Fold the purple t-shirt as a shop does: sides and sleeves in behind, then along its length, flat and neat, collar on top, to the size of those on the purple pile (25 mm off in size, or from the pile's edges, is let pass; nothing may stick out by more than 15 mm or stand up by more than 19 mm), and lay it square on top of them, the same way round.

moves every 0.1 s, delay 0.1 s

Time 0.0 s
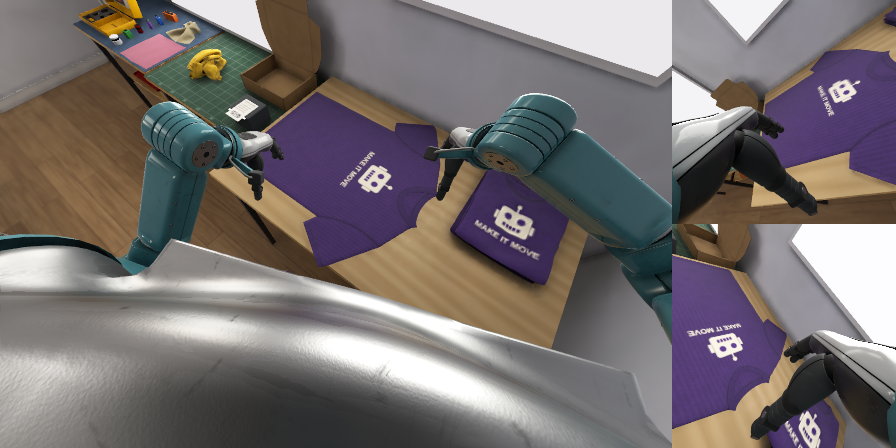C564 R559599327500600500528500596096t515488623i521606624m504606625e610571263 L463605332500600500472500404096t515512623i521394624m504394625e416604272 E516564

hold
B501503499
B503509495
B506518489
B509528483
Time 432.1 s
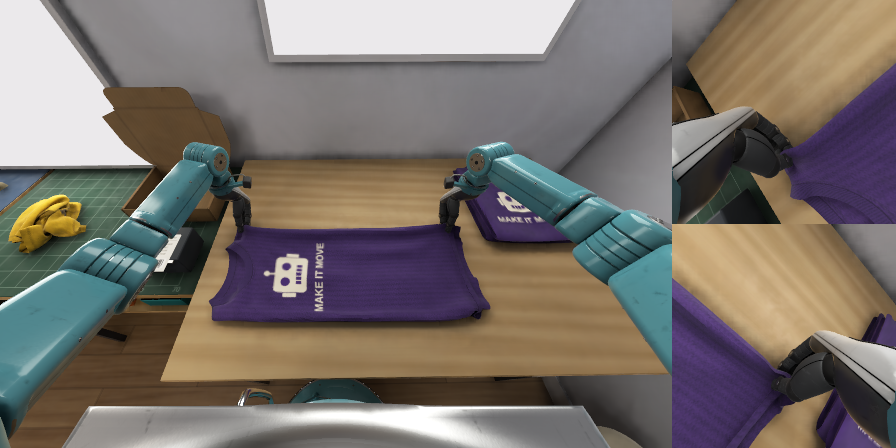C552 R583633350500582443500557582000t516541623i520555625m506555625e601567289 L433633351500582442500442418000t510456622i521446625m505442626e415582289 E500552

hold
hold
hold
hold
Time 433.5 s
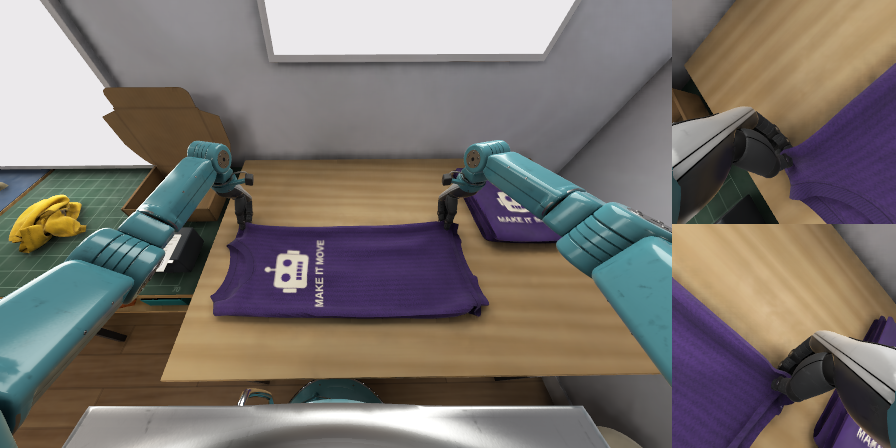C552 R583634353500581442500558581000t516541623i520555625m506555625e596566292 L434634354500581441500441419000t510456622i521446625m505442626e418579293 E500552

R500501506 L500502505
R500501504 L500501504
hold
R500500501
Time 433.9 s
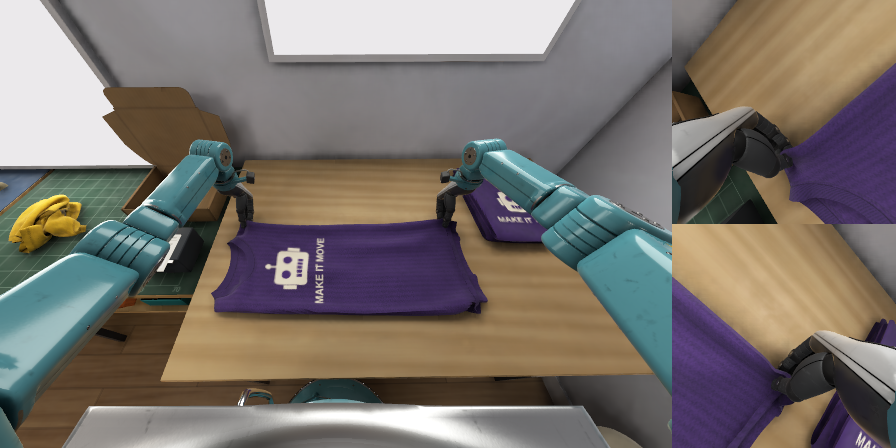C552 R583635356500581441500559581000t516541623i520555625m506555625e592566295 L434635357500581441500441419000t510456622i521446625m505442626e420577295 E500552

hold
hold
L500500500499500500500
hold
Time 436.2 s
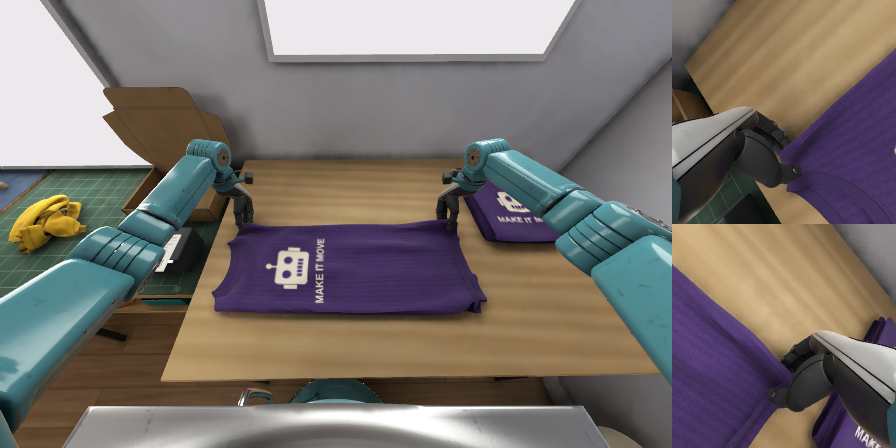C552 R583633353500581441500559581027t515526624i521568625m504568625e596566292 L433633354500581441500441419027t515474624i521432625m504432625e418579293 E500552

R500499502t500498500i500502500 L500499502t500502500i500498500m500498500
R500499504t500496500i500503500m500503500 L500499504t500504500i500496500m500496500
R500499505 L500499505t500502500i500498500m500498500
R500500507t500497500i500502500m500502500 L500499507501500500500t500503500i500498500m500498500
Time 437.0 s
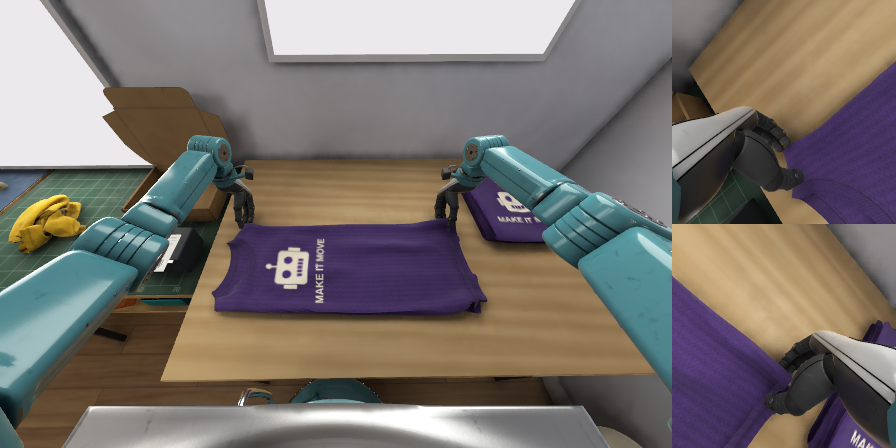C552 R584633357500581442500558581040t515519624i521574625m504575625e591565295 L433633358501581441500441419040t515481624i521426625m504426625e421576295 E500552

R499498510503500500500 L500498510503500501500
R500496509504500500500 L500497509504500500500
R500495509505500500500 L500495508505500500500
R500493507506500500500 L500494507506500500500
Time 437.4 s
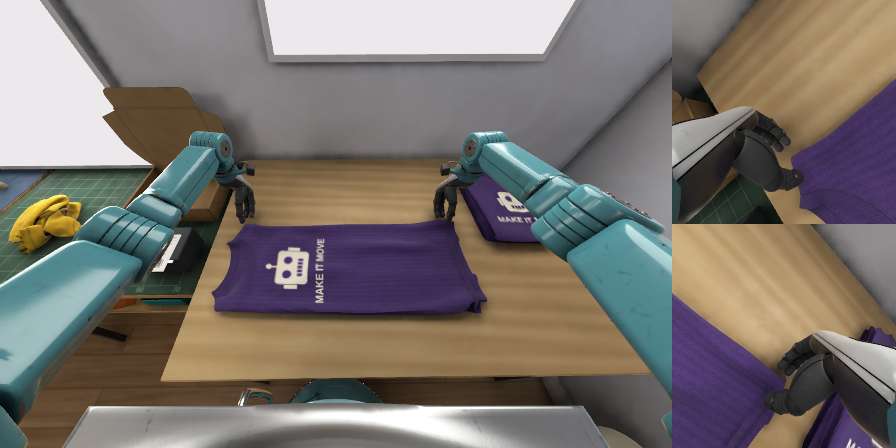C552 R583632361500583445500555583041t515519624i521574625m504575625e588563297 L433632362500583444501444417041t515481624i521425625m504425625e423573298 E500552

R500492505506500500500 L499492505506500500500
R501492502506500500500 L500491502506500500500
R500492501505500500500 L500492501505500500500
R500495500 L500496500503500500500
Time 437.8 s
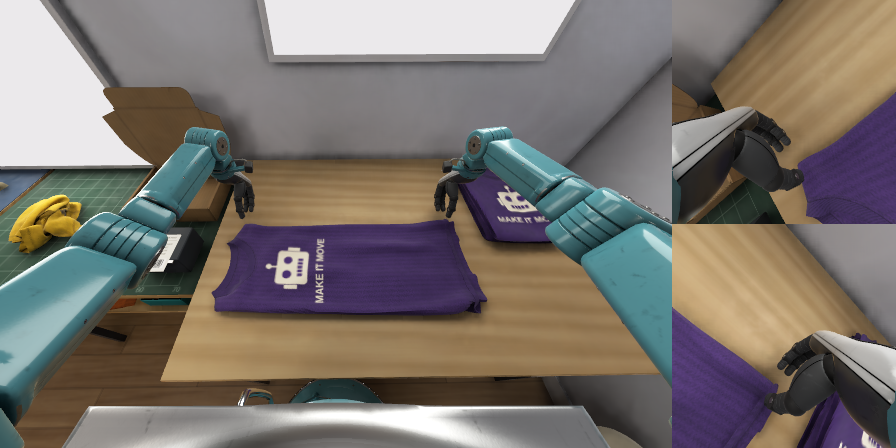C552 R583629364500588452500548588041t515519624i521574625m504575625e593563295 L433628364500588452500452412041t515481624i521425625m504425625e420575296 E500552

L500498501
hold
hold
R500499500 L500499500
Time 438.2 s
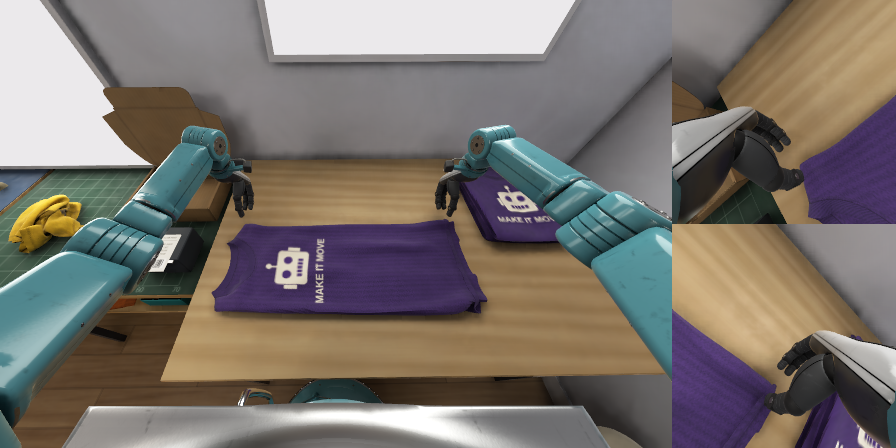C552 R583627364500589454500546589041t515519624i521574625m504575625e595564294 L433627365500589454500454411041t515481624i521425625m504425625e418576295 E500552

R500494500501500500500e500497499 L500494500e501496499
R500486500e496493497 L500486500e504489498
R500478500e491488497 L500479499e507480498
R500474499e488484498 L501474499e508476498
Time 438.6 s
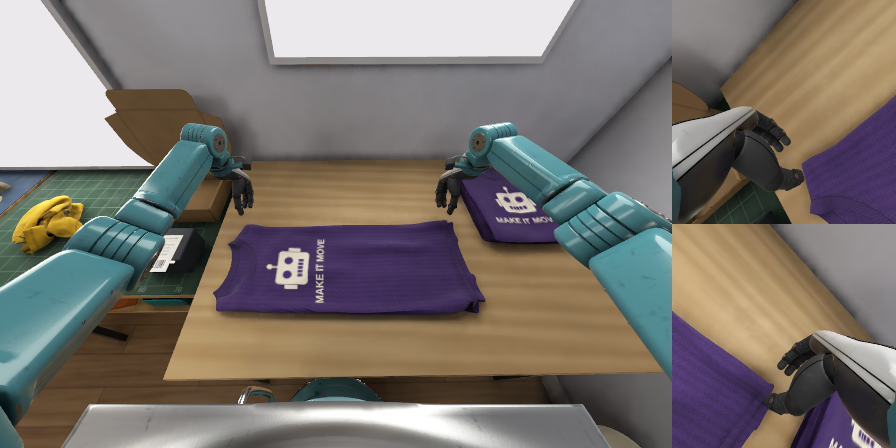C552 R583626365500589455500545589041t515519624i521574625m504575625e595565294 L433626366500589455500455411041t515481624i521425625m504425625e419576296 E500552

R499475500e488482498 L500475500500500500500e508475498
R500479500e489481499 L500478500e508476498
R500481500e489480499 L500480500e507476498
R500482500e488480500 L500482500e507475499
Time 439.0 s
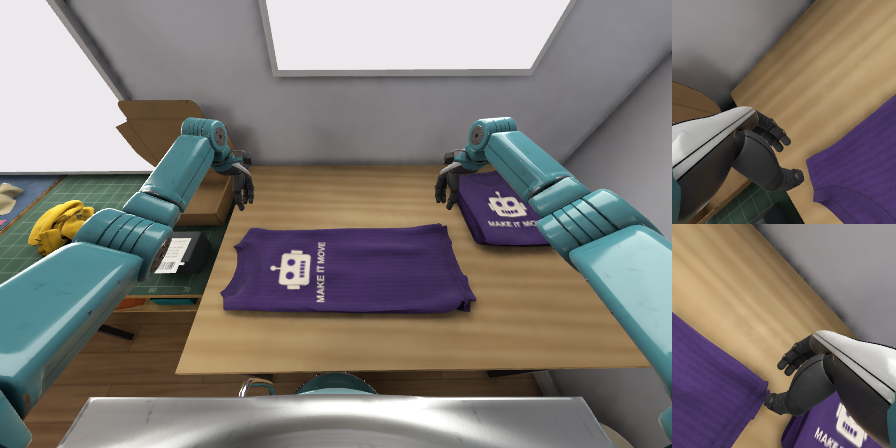C552 R584625368500589455500545589041t515519624i521574625m504575625e590566297 L433624369500589455500455411041t515481624i521425625m504425625e422575298 E500552

R500482500e488479500 L500482501e508475499
R500482500e487478500 L500482500e508475499
R500485500e484476502 L500485500e509474499
Re484481502 Le509480500
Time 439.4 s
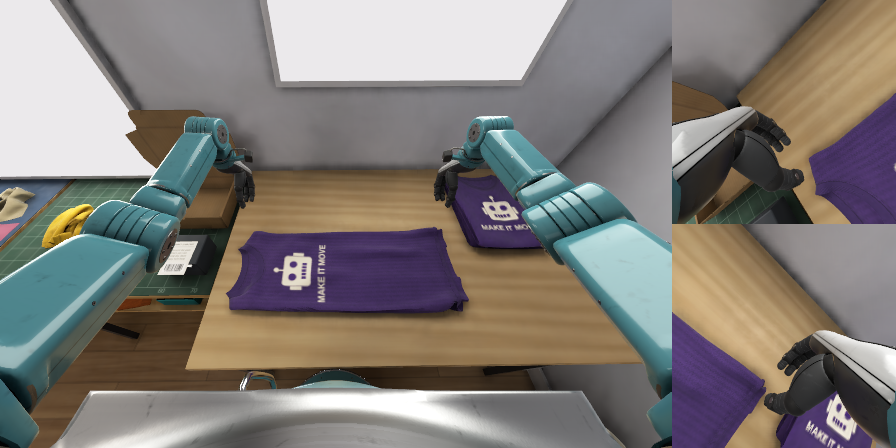C552 R584625371500589455499545589041t515519624i521574625m504575625e585566300 L433625372500589454500454411041t515481624i521425625m504425625e426573301 E500552

hold
hold
hold
hold
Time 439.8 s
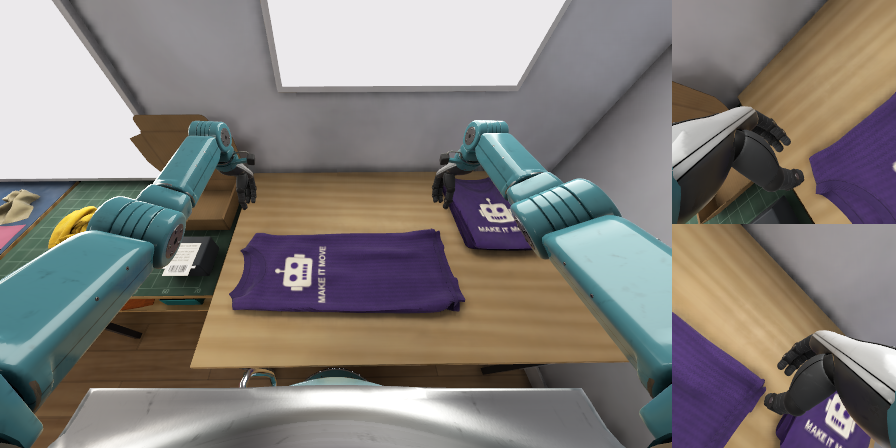C552 R583628372500589454499546589041t515519624i521574625m504575625e581564301 L433628373500589454500454411041t515481624i521425625m504425625e428571301 E500552

hold
B499496505
B497487515
B494476529
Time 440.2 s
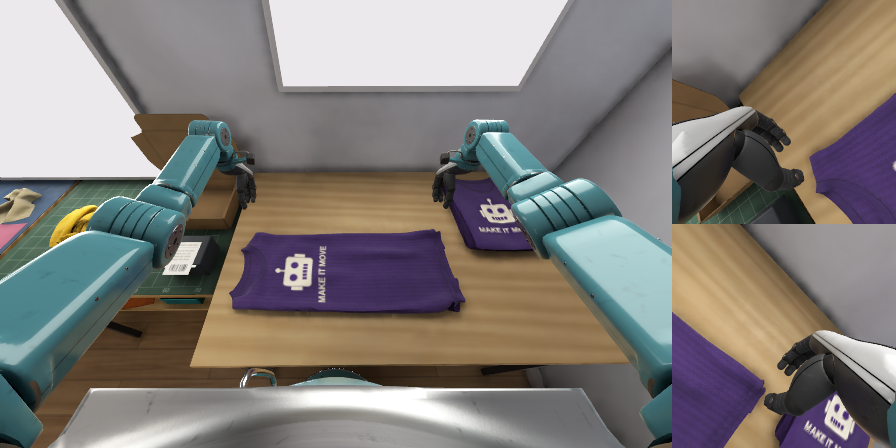C552 R584628372500589455500545589041t515519624i521574625m504575625e582564301 L434628373500589455500455411041t515481624i521425625m504425625e428571302 E500552

B491464542
B489455554
B488447563
B487442569
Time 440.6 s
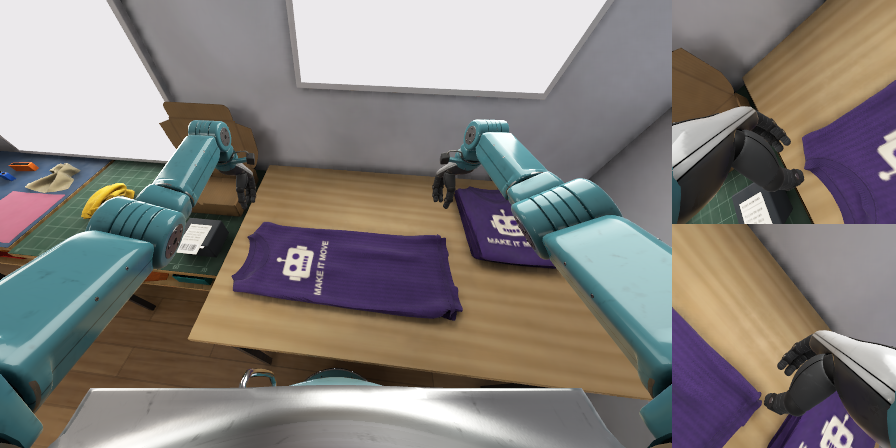C552 R584628372500589455500545589041t515519624i521574625m504575625e581564300 L433628373500589455500455411041t515481624i521425625m504425625e427571304 E500552

B487438573
B487438574
B487439573
B488443568
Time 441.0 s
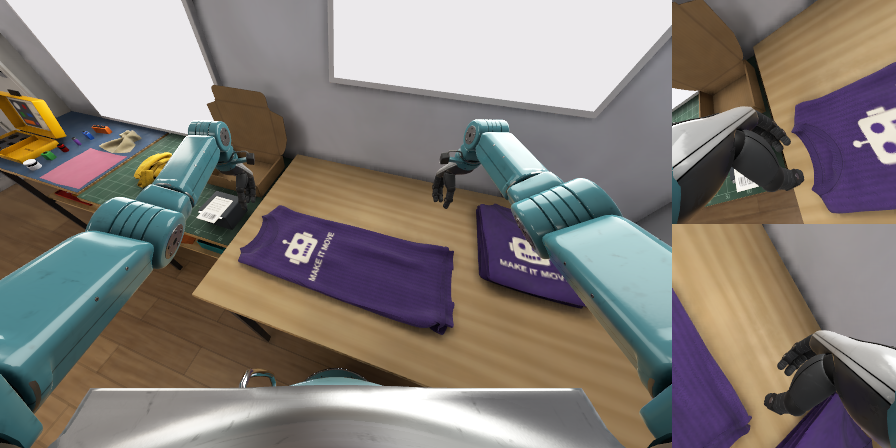C552 R583628372500589455500545589041t515519624i521574625m504575625e580564300 L433628373500589455500455411041t515481624i521425625m504425625e427571305 E500552

B489450561
B490458551
B492467540
B495478527
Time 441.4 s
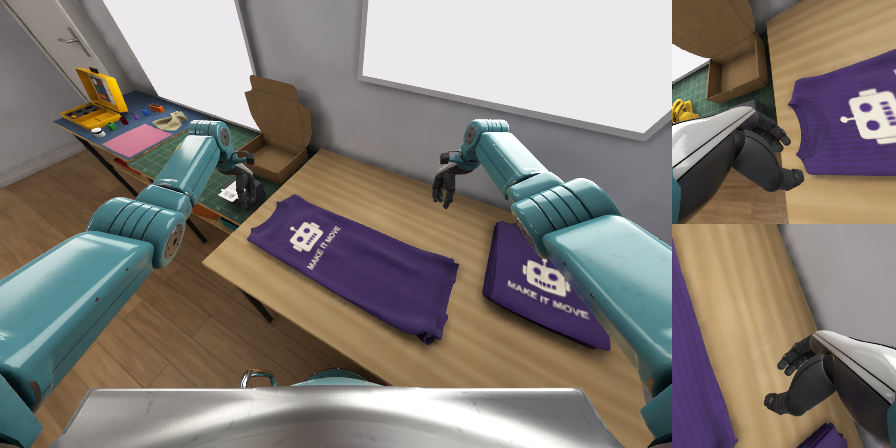C552 R583628372500589455499545589041t515519624i521574625m504575625e580564301 L433628373500589455500455411041t515481624i521425625m504425625e427571303 E500552

B497490513
hold
hold
hold
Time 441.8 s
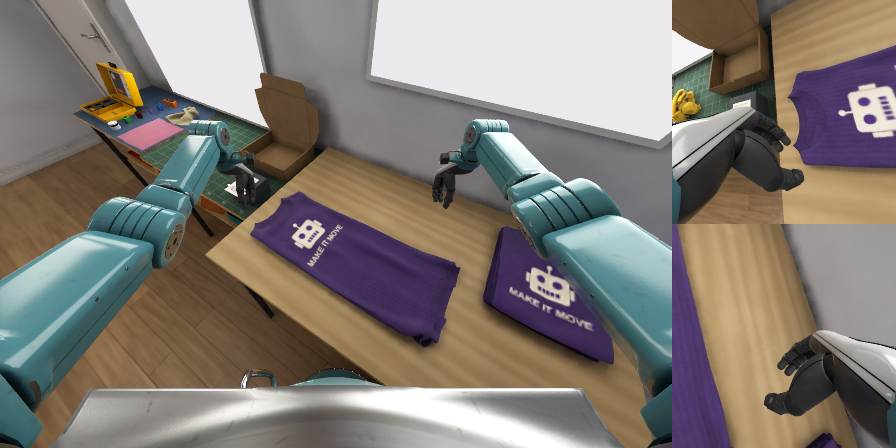C552 R583628372500589455500545589041t515519624i521574625m504575625e581564301 L433628373500589455500455411041t515481624i521425625m504425625e428571301 E500552

hold
hold
hold
R499500500i500501500 L501500499
R498500500501499500500t501498500i500502500m500501500 L503500498501499500500t500501500i500499500m500499500
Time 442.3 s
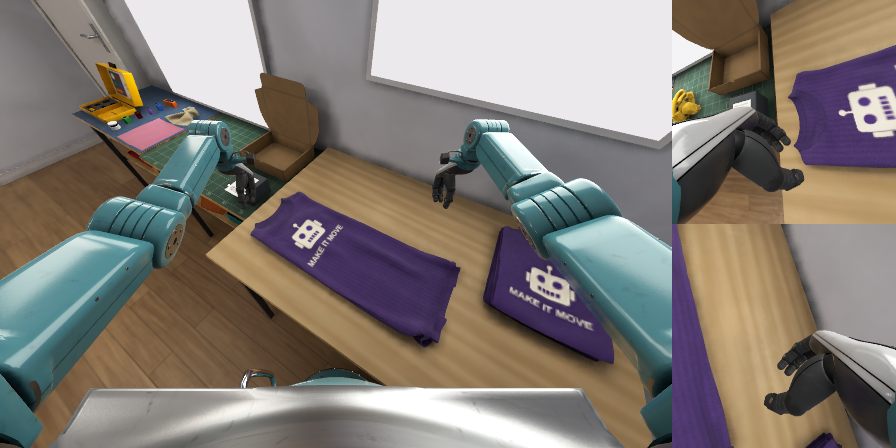C552 R583628372500589455500545589041t515519624i521574625m504575625e581564301 L433628373500589455500455411041t515481624i521425625m504425625e428571302 E500552

R495500500501498500500 L505500496501497500500
R493500500502497501500t500497500i500502500m500502500 L508500494502496500500t500502500i500498500m500498500
R490500500503495501500t500498500m500502500 L511500491502495499500t500502500i500498500m500498500
R489500499503494501500t500498500i500502500m500503500 L514501488503494499500t500502500i500498500m500498500
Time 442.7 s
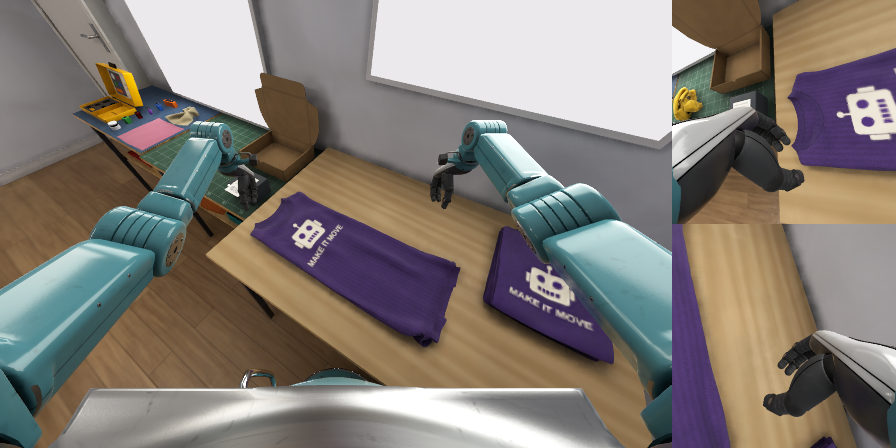C552 R582628372501590456497544590044t515517624i521576625m504576625e582566300 L435628371502590456503456410043t515482624i521424625m504424625e427575299 E500552

R485500499503494501500t500497500i500503500m500503500 L518501486504493500500t500503500i500497500m500497500
R483501499504493501500 L520501485504492500500m500498500
R480502499505491502500t500496500i500504500m500503500 L523501483505490499500t501505500i500496500m500496500
R479502498505490502500t500498500i500502500 L526502481505489499500t501502500i500498500m500498500
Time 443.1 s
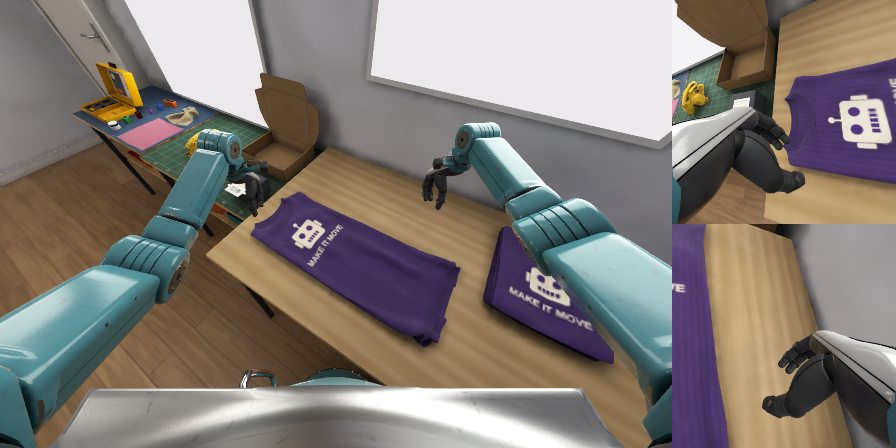C552 R576628372504592461488539591050t515514624i521579625m504579625e584571297 L443628366506592462512461409049t515485624i521421625m504421625e426585292 E500552

R477502498505489503500t500495500i500505500m500505500 L528503479505489500500t500505500i500495500m500495500
R477503498505489503500t500498500i500502500m500502500 L528503480505489500500t500502500i500498500m500498500e501516483
R477504497505490503500t500495500i500505500m500505500 L528504480506489500500t500506500i500495500m500495500e501514485
R477504496505490503500t500498500i500502500m500502500 L526504481505488501500t500502500i500498500m500498500e503512487
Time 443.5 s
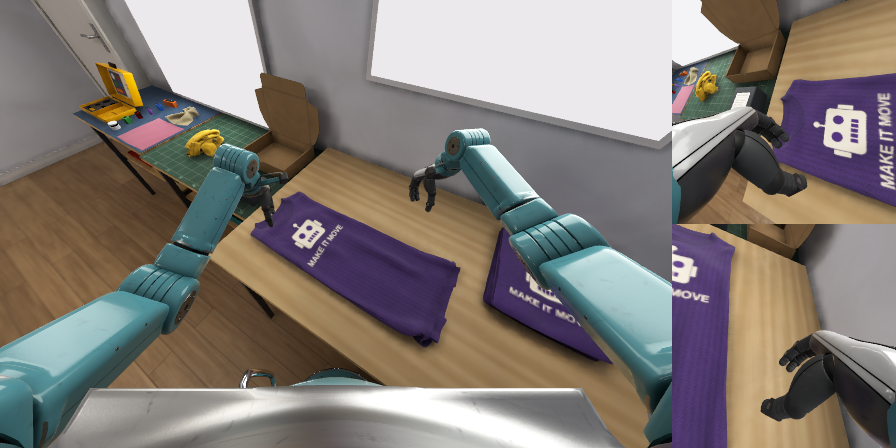C552 R566629372506595469473531591058t515510624i521583625m504584625e584576295 L454629358512595471527469409057t515489624i522417625m504417625e427594284 E500552

R477503496505489504500t500495500i500505500m500505500 L528504481505488501500t500506500i500495500m500495500e506511489
R477504496504489504500t500498500i500502500m500502500 L528504481505489501500t500502500i500498500m500498500e503507492
R476505496504489504500t500495500i500505500m500505500 L529505481505489501500t500505500i500495500m500495500e502504495
R475506495504489504500t500498500i500502500m500502500 L529506481505488501500t500502500i500498500m500498500e502502498
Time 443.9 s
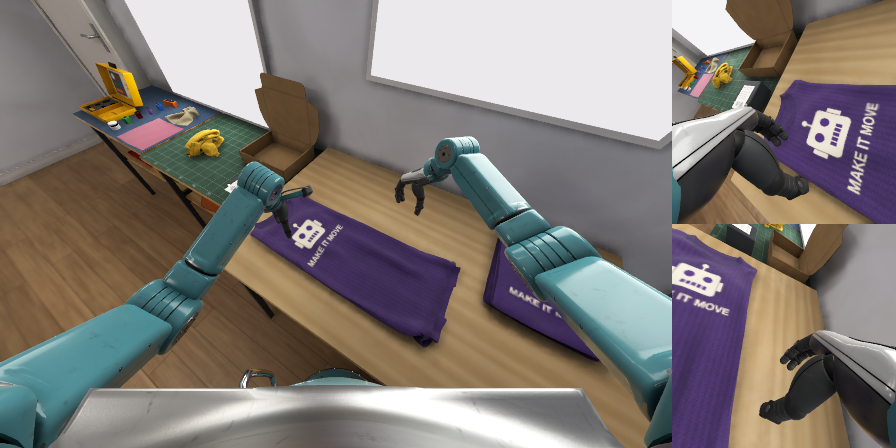C552 R557631370505597477457523587066t515507624i521588625m504588625e584580292 L466631350515597482543477412066t515494624i522413626m504413625e429599279 E500552

R475507494504489504500t500495500i500505500m500505500 L530507481505488501500t500505500i500495500m500495500e505501501
R475509493503489505500t500497500i500502500m500502500 L530508481505488501500t500503500i500497500m500497500e512503499
R475510493503489505500t500495500i500504500m500504500 L529509481505488502500t500505500i499495500m500495500e521506495
R475511493503489505500t500497500i500502500m500502500 L529511481505489502500t500503500i499497500m500497500
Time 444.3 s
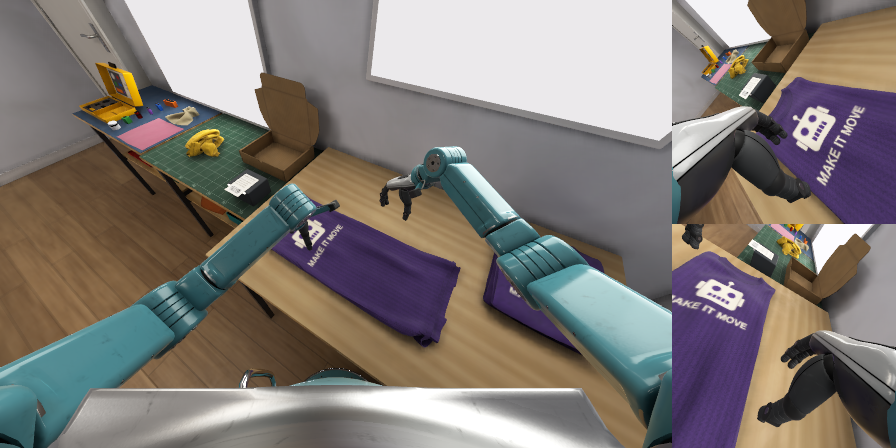C552 R546634368503598483442516580075t515502624i521592625m504592625e582584290 L478633342515599492558485420075t515498625i522408626m504408625e431600279 E500552

R476512493503489505500t500496500i500504500m500504500 L529512482504489502500t500504500i500496500m500496500
R477513494503489504500 L527513483504489502500t500503500
R479514494503489504500t500496500i500504500m500504500 L525514485504489503500t500504500i500497500m500497500
R480516494503490504500 L524516485503490504500i500497500m500497500e525500497
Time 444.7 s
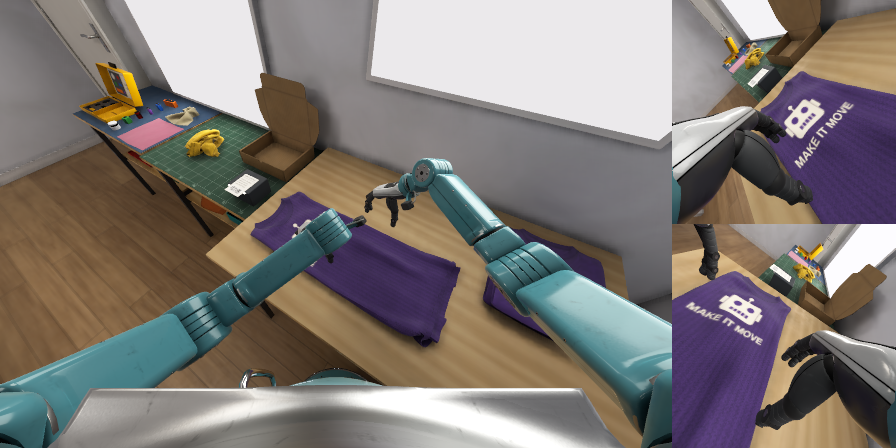C552 R536639366499599487429508570083t515498624i522596626m504596625e578587289 L490638335513599502571492430084t515502624i521403626m504404625e443603275 E500552

R481519496503490504500t501496500i500503500m500504500 L523519487503490504500t500503500i500497500m500496500e522495503
R483523497502490504500 L520523489503490504500t500503500i500497500e520493506
R487524498502492503500i499502500m500503500 L515525492502492503500e517494505
R491524498502495502500t500499500 L510524495501495501500e513495504
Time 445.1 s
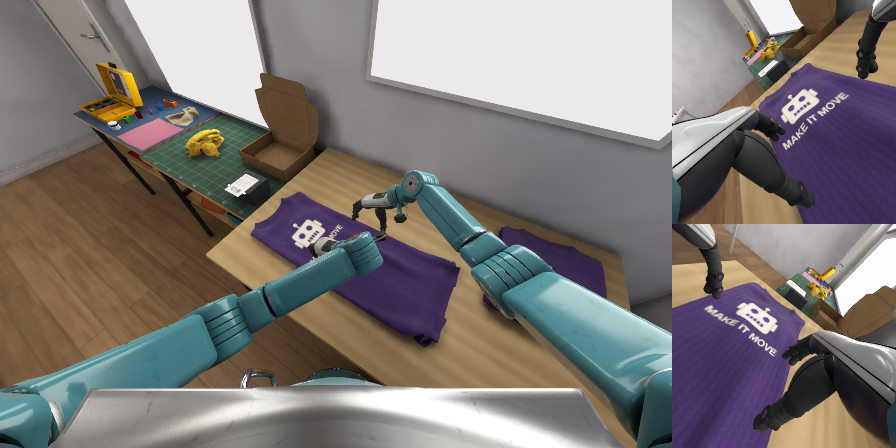C552 R527647364495599491419501559092t515493624i522600625m504600626e572589289 L499647329506599508581499441092t515507624i521399626m504400626e453602275 E500552

R495522499501497501500 L505521497501497500500e507495503
R499519500 L501519499e502496505
R500515500 L500516500e500497505
R500513500 L500513500e500498503
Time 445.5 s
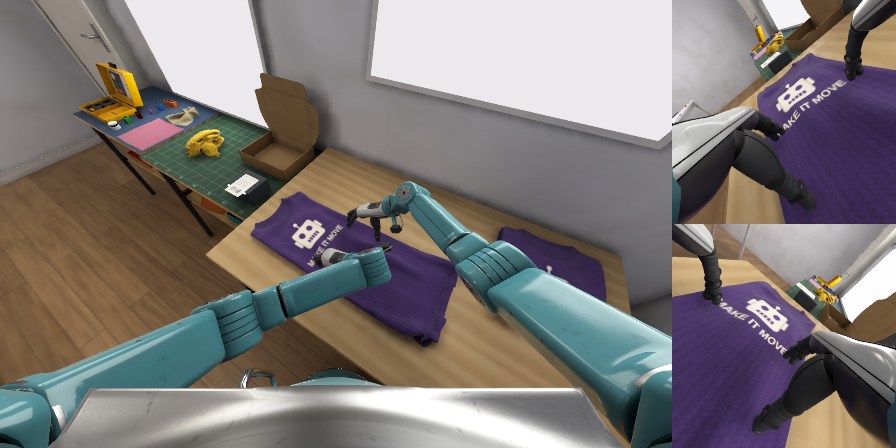C552 R525656364493599492416499555094t515492624i521601625m504601626e566588291 L502656328504599510584502446094t515508624i521398626m504399625e457600277 E500552

R500508500 L500507500e501498503
R500505500 L500504500e500498503
L500502500
hold
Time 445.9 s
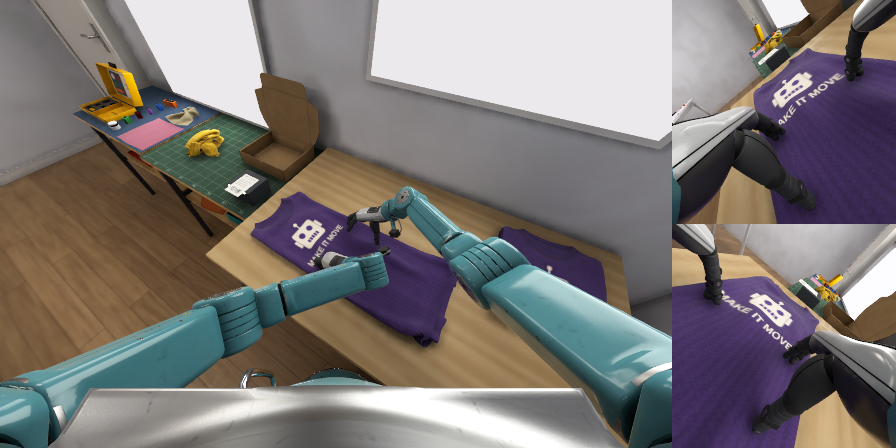C552 R525660363493599492416499555094t515492624i521601625m504601626e563587292 L502660328505599510584502445094t515508624i521398626m504399625e457599278 E500552

hold
R500501500 L500501500
R500502500 L500502500e500497504
R500502500 L500502500e499496506
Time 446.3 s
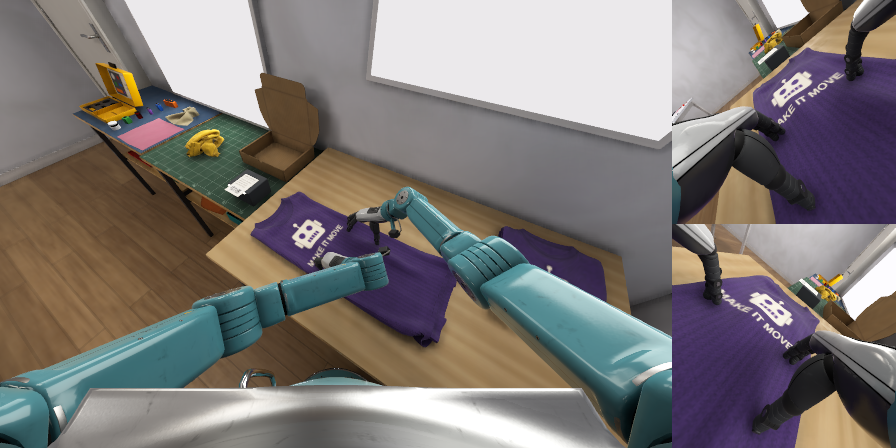C552 R525660363493599492416499555094t515492624i521601625m504601626e563586292 L502660328505599510584501445094t515508624i521398626m504399625e457599278 E500552

R500502500 L500502501e499497505
R500502500 L500502500e500497504
R500502500 L500502500e500497503
Le500498502
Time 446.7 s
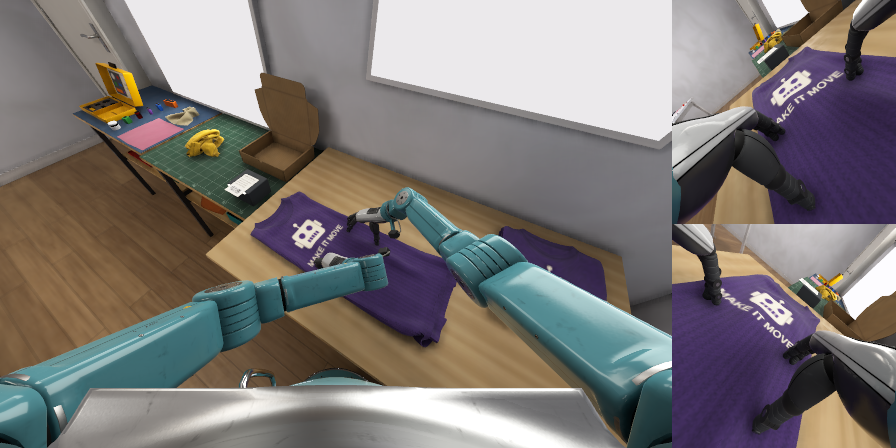C552 R525661364493599492416499555094t515492624i521601625m504601626e562586293 L502661328505599510584501445094t515508624i521398626m504399625e457597280 E500552

hold
Lm501499500
Lt501499500
hold
R500501500 L500501500
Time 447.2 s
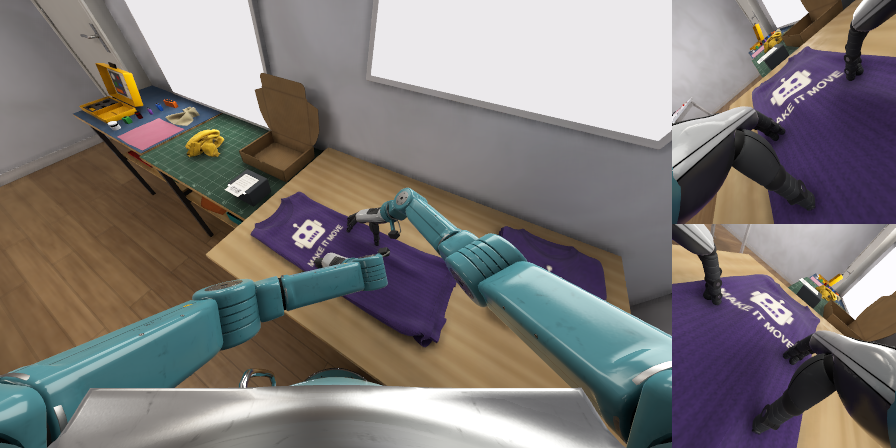C552 R525661364493599492416499555094t515492624i521601625m504601625e562586293 L502661328505599510584501445094t515507624i521398626m504399625e457597281 E500552

R500502500 L500502500e500498503
Rm500499500
Rt500501500
hold
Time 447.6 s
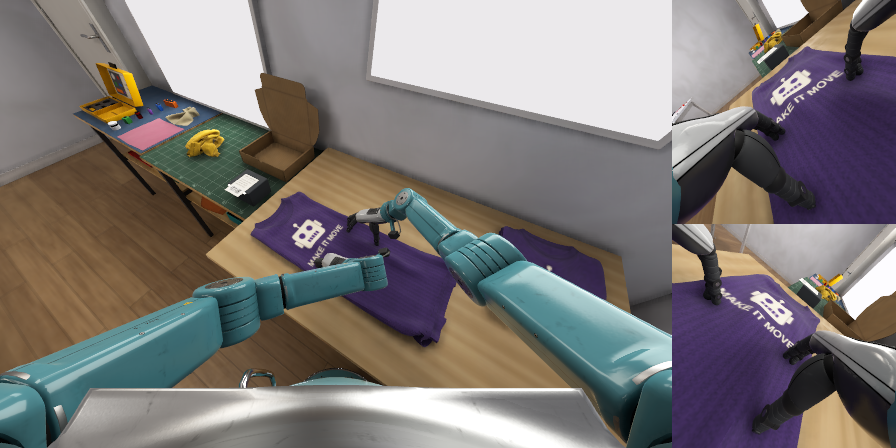C552 R525662364493599492416499555094t515492624i521601625m504601625e562585293 L502662328505599510584502445094t515507624i521398626m505399625e457596281 E500552

Lm499500500
hold
Rt500502501i500498500m500498500 Lt500498500i500501500m500502500
R500502500t500509502i500495501m500497500 L499502500t500494501i500502500
Rt500518502i500490502m500494500 Lt500481502i500510502m500507500e500498503
Rt501532501i500482502m500489500 L500502500t501466501i499520503m500512501
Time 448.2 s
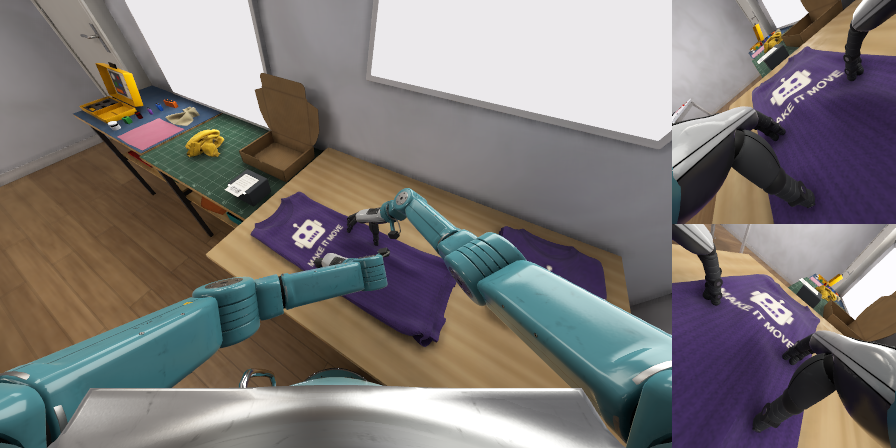C552 R525662364493599492416498555088t515496625i521598626m504600625e561585293 L502662328505599510584502445090t515505624i521400626m504399625e456596281 E500552

Rt502543497i500474501m500485500 Lt501461498i499524502m500515500
Rt501532496i500480499m500488500 Lt501474497i499516500
Rt501522493i500481495m500484499 Lt501478493i500519495m500518498
Rt501517492i500479493m500476497 Lt500494497i500511496m500513499
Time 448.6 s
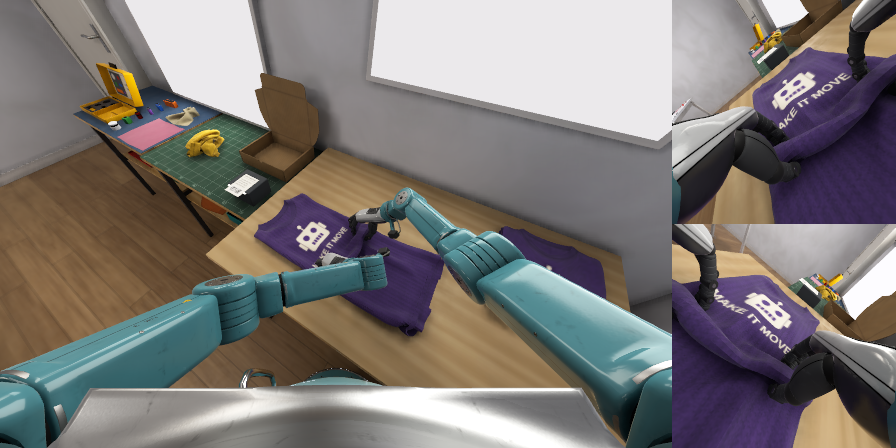C552 R525662364493599492416499555029t517535624i521574627m504585625e561585294 L502661328505599510584501445036t516469624i520422628m504414625e456596282 E500552

Rt499504498i500488497m500482499 Lt500495498i500512496m500517499
Rt499495502i500498500m500492500 Lt499503501i500503499m500509500
Rt499491503i500502501m500501501 Lt499505502i500500501m500504501
Rt498481504i500513502m500512502 Lt499517504i501488502m500491502
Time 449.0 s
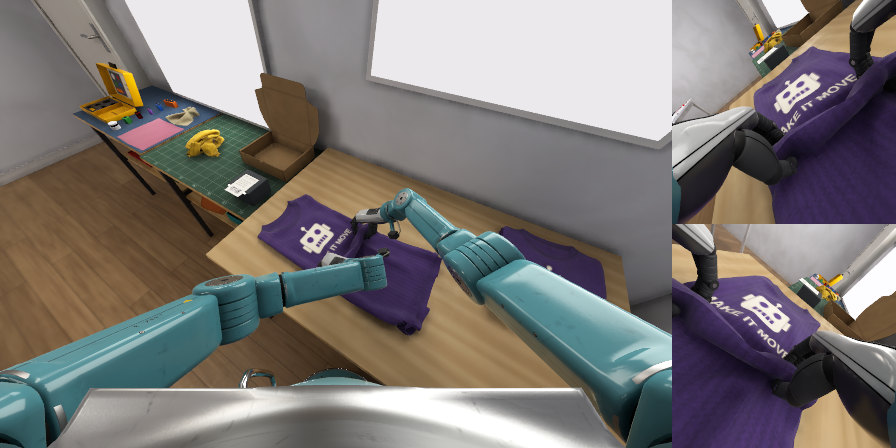C552 R525662364493599492416499555012t517538622i521563624m504567624e561585294 L502662328505599510584502445017t516464622i520434624m504431624e456596282 E500552

Rt499469503i500525502m500522502 Lt499529503i501478501m500480501
Rt499468501i500526500m500522501 Lt499530501i501476500m500478501
Rt500473499i500522499m500520500 Lt500527499i500481499m500480500
Rt500480497m500515499 Lt500520498i500492500m499486500
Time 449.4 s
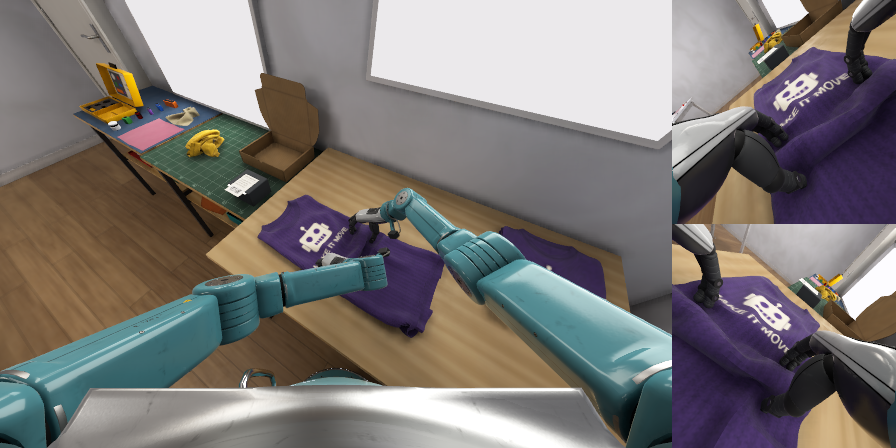C552 R525662364493599492416499555064t515508625i521588626m504587625e561585294 L502661328505599510584501445065t515491625i521411626m505413625e456596282 E500552

Rt500487498i500503500m500511499 Lt500514498i500499500m499490499
Ri500498500
Rt499503501m500501501 Lt500498500i500501500m500499500
Rt500521502i500490501m500492501 Lt501478502i499509501m500507501
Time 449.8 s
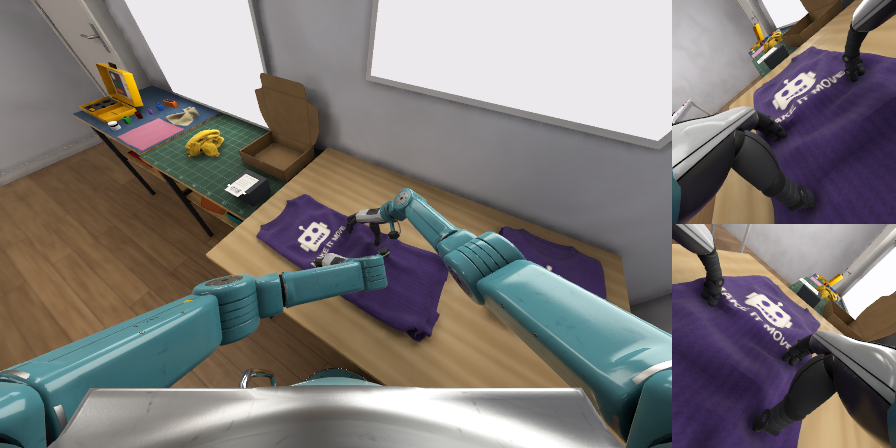C552 R525662364493599492416499555088t515493623i521594625m504598624e561585294 L502662328505599510584502445088t515507623i521407625m504402624e456596282 E500552

Rt501538500i500481501m500486501 Lt501462500i499520500m500514500
Rt503547494i499473499m500482499 Lt502453494i499528498m500518499
Rt503538491i500476496m500483498 Lt502461491i500524496m500517498
Rt502526490i500478494m500480497 Lt502474491i500521495m500520498
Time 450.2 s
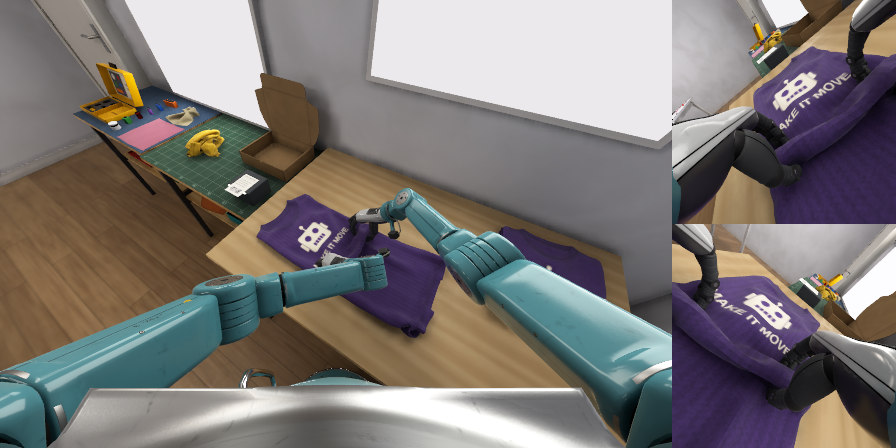C552 R525662364493599492416499555028t517534622i520572626m504582624e561585294 L502662328505599510584501445028t516467622i520430625m504418624e456596282 E500552

Rt500507497i500487496m500485499 Lt500493498i500511497m500516499
Rt499499501i500494499m500492500 Lt500501501i500505499m500508500
Rt498485505i500506502m500505502 L500501500t499515504i500493501m500494501
Rt498471505i500519502m500516502 Lt498530505i501480502m500484502
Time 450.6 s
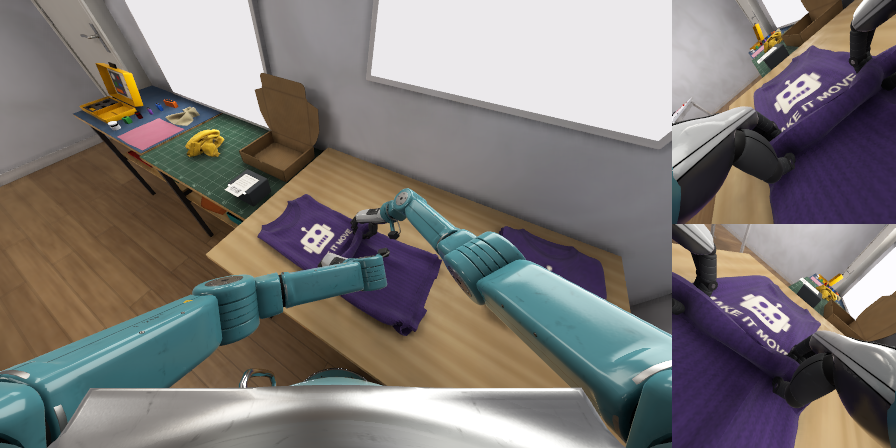C552 R525662364493599492416499555008t518542619i521563623m504567623e561585294 L502662328505599510584501445008t517458620i521438623m504433623e456596282 E500552

Rt498467504i500523502m500519502 Lt498532504i501476502m500482502
Rt499471501i500521500m500517501 Lt499529502i500479501m500483502
R500502500t499479499i501514499m500513500 Lt500522500i500486500m500488501
Rt499486499i501508499m499509500 Lt500515498i500491499m500492500
